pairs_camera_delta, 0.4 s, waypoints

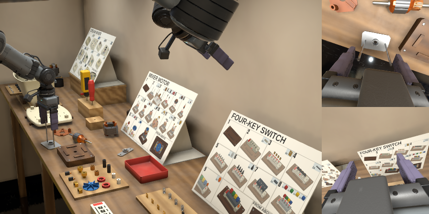R 154 -134 1189, 66 51 55, 42 37 -83, 94. L -463 70 1806, 0 95 31, 62 24 -74, 89. Base. Camera 720, 0 -95 -31

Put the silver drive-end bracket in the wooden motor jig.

R: position x=+0 y=+0 z=+0 | L: position x=+0 y=+0 z=+0 grip=-30 | base forward=+0 left=+0 turn_left=+0.0
